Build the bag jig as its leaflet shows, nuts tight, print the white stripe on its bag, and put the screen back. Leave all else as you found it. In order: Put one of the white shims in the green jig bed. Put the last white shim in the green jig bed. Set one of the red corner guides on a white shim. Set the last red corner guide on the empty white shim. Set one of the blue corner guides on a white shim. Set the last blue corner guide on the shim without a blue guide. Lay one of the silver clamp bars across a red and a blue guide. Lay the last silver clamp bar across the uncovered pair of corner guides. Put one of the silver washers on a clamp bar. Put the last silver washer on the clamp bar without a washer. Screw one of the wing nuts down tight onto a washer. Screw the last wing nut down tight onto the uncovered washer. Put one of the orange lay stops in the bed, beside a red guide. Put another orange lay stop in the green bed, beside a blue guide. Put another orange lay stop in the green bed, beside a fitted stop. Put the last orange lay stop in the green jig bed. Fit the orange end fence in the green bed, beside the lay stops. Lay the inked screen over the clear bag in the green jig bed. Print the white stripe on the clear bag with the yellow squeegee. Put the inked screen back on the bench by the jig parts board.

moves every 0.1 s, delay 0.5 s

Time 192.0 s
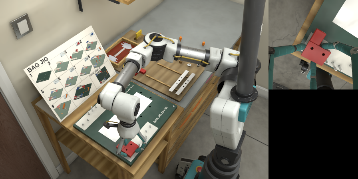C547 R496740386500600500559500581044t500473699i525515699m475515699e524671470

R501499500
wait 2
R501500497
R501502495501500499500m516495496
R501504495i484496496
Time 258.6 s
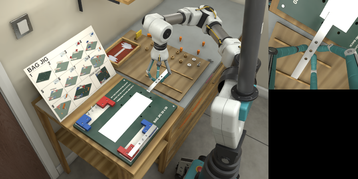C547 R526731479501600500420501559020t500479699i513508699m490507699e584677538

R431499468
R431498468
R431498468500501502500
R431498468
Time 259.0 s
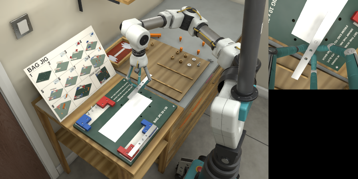C547 R501731468501600500420501559020t500478699i514507699m491507699e562675526

R433499469
R437500471
R452506478
R470511486
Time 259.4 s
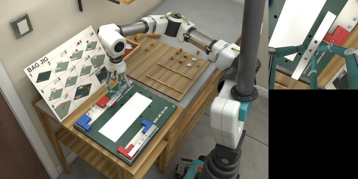C547 R477731458501600500420501559020t500478699i514507699m491507699e543674509

R487510494
hold
hold
hold
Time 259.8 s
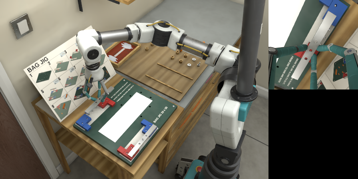C547 R457731448501600499420501560020t500478699i514507699m491507699e533672493

hold
R500499499
R501501499
R501504500499501501500
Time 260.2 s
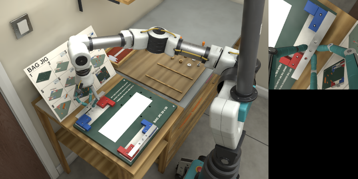C547 R449735445500600500420500560020t500478699i514507699m491507699e529674484

R502506500
R502507501
R501506499
R501507499
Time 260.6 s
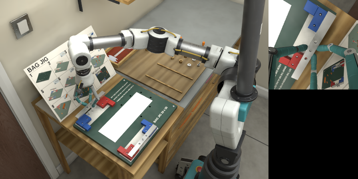C547 R448735445499600499420500560020t500478699i514507699m491507699e529674485

R500508498
R501510499
R501511498
R501511499
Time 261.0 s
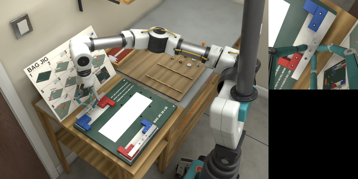C547 R449737446499600499421500561020t500478699i514507699m491507699e529675486

R501509499
hold
hold
hold
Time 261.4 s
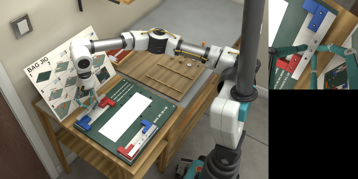C547 R449741445499600498421500561020t500478699i514507699m491507699e529677487

R500500499t500504499i500498499m500497499
R500499499t500501500i500501500m500500501
Rt500499500i501501500m499500500
Rt500498500i502501500m498500500
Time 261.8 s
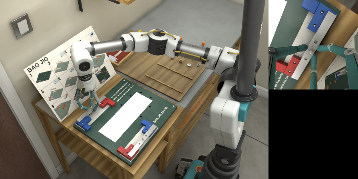C547 R449743445499600498421500561020t500478699i514507699m491507699e529678487

Rt500498500i503501501m498500500
R501497499t500497500i503501500m497501500
R501489499t500495500i506503500m490505500
R502479499t500497500i506503500m489505500
R506470502t500501500m492503500
R515467507
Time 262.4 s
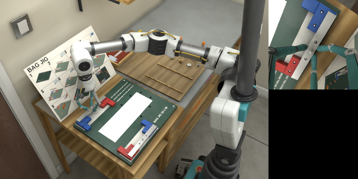C547 R449743446499600498421500561023t500477699i514509698m490508699e529678487

R532475518i501501501
R550486529500499500500
R562495537
R567498540500499499500
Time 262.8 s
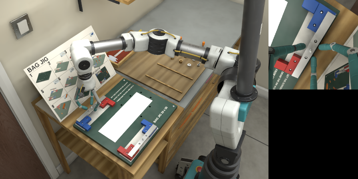C547 R449739446499600499421500561038t500472699i521512699m479513699e530676487

R568499540
R568499539500499498500
R568499539
R568499539
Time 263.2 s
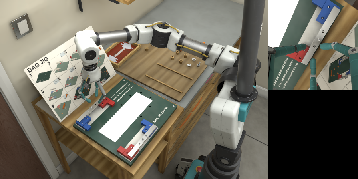C547 R458732451498600499421499561039t500474699i523513700m478513699e535673497

R568499539500499499500
R568499539e567503537
R567499540501499499500
R567499540501499498500
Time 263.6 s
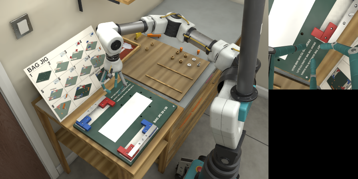C547 R483732467498600499420499560039t500474699i523513700m478513699e557676523

R567499539
R567499539500499498500
R567498539
R567498539500499499500
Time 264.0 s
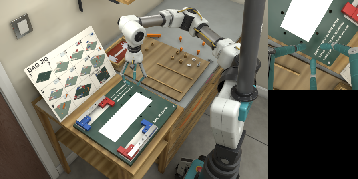C547 R507732481498600499419499559039t500474699i523513700m478513699e580677536

R567499539501499499500
R567499539
R567499539501499499500
R566498539
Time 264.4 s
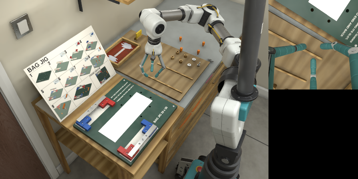C547 R530732495499600499418499558039t500474699i523513700m478513699e607679543

R565499538
R561500536501499499500
R548506527
R531512517
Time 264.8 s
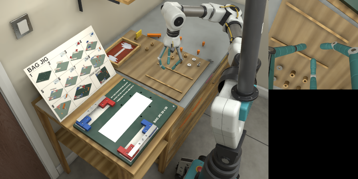C547 R553732509499600500418499557039t500474699i523513700m478513699e637681542

R514511507
hold
hold
hold
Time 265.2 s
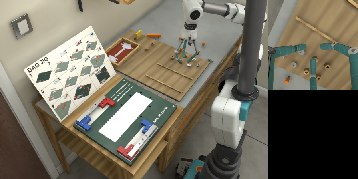C547 R575732523499600500417499556039t500474699i523513700m478513699e663682532

R500504499t500502500i497498500m502499500
R500510500499499500500i496498499m503498499
R500516500t500506499i492496498m507496498
R499517500t500501500i499500500m500500501
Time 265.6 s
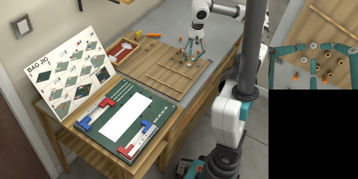C547 R581735526500600500417499556039t500474699i523513700m478513699e668682530

R499517499500499500500t500504499i495497499m504498499
R500517499t500500501i502501501m499500501
R500515499
R500511499m498501501
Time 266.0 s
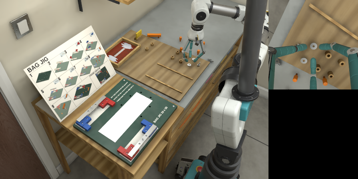C547 R581738526500600500417500555031t500477699i518511699m481511698e668682529

R500506498
hold
hold
hold
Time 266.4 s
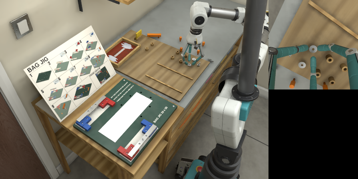C547 R581745527500600499416500554028t500479700i517510699m482510699e669682529

Rt500504500i498499500m502499500
Rt500506500i496497500m504498500
Rt500506500
Rt500506500i496497500m504498500
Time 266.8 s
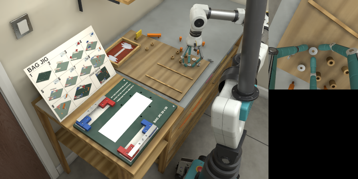C547 R581747527500600499416500554030t500479700i518511699m481511699e669682529

Rt500506500i496498500m504498500
Rt500502500i496498500m504498500
Rt500503498i496498498m504498498
Rt500506497i492495497m507496497
R500498499i493496497
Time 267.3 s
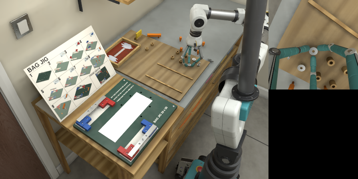C547 R581747527500600499416500554020t500485700i515508699m485509699e669682529

R500491499
R500484499
R500475499
R499471497
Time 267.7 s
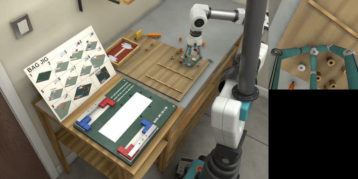C547 R581746527500600499416500554015t500488699i513507699m487508699e669682529

R496469490
R490469480
R479477461
R470487445500501499500e453500524
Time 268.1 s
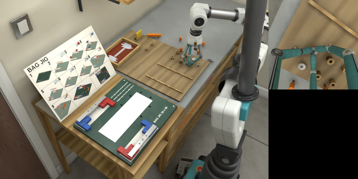C547 R581743527500600500416500554009t500492698i510505698m489506698e669682529

R463495434e441497527
R462498430
R462498428500501500500
R462499428
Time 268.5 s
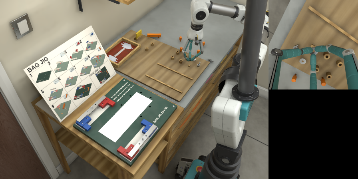C547 R579733523500600500416500555009t500492698i510505698m489506698e663681532

R462499428
R461499429499501500500e405492500
R461499429499502500500e405489491
R461499429e406487482
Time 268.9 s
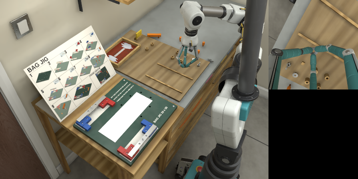C547 R567731502500600500417500555009t500492698i510505698m489506698e638680542

R462499428e409489474
R462499428499501501500e413489465
R462499428e419489459
R462499429
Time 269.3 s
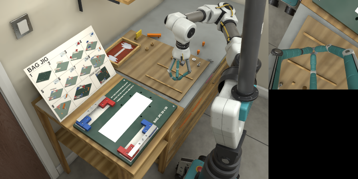C547 R555731480501600500417500556009t500492698i510505698m489506698e612678544

R462499429499501501500
R462499430
R462499429
R463499429500501501500e450492438
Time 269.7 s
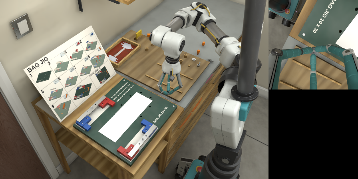C547 R540731453501600500418501558009t500492698i510505698m489506698e570671531

R463499430e457492438
R465500435500501501500
R473506449499501501500
R482511466
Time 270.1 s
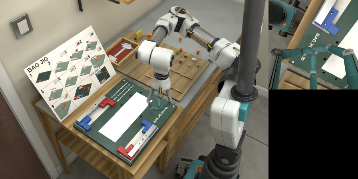C547 R526731429501600500419501558009t500492698i510505698m489506698e546668511

R492510483
hold
hold
hold
